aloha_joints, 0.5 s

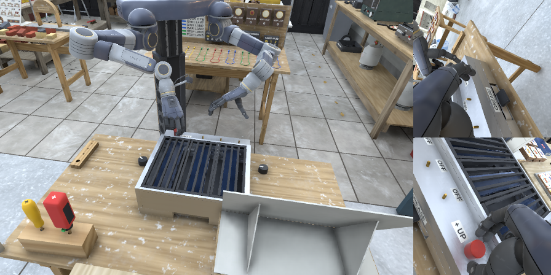R joints 63 97 -109 120 49 -59 81, 454 -240 134, -2 -1 -100, 99 -13 -2, 38, tips 15 20 125, 24 73 125, 7 73 125, -10 40 66, -22 39 60. L joints 20 76 -78 68 109 -76 -95, 514 -22 159, 26 -22 -94, 65 76 0, 96, tips 15 31 112, 21 -124 112, 4 -125 114, -12 -125 109, -29 -120 89. Torso joints 580. Base. Camera 1248 -620 761, -66 44 -61, 53 85 4
[0.347, 1.328, -1.357, 1.179, 1.902, -1.321, -1.658, 1.00, 0.015, 0.031, 0.112, 0.021, -0.124, 0.112, 0.004, -0.125, 0.114, -0.012, -0.125, 0.109, -0.029, -0.120, 0.089, 1.094, 1.701, -1.901, 2.087, 0.850, -1.032, 1.409, 0.40, 0.015, 0.020, 0.125, 0.024, 0.073, 0.125, 0.007, 0.073, 0.125, -0.010, 0.040, 0.066, -0.022, 0.039, 0.060, 0.580, 0.000, 0.000, 0.000]

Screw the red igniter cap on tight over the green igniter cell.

[0.346, 1.327, -1.358, 1.177, 1.901, -1.320, -1.659, 1.00, 0.014, 0.031, 0.112, 0.021, -0.124, 0.112, 0.004, -0.125, 0.114, -0.012, -0.125, 0.110, -0.029, -0.120, 0.089, 1.242, 1.752, -1.937, 1.946, 1.442, -0.538, 0.261, 0.39, 0.015, 0.020, 0.125, 0.024, 0.073, 0.125, 0.007, 0.074, 0.125, -0.010, 0.040, 0.066, -0.021, 0.039, 0.060, 0.581, 0.000, 0.000, 0.000]
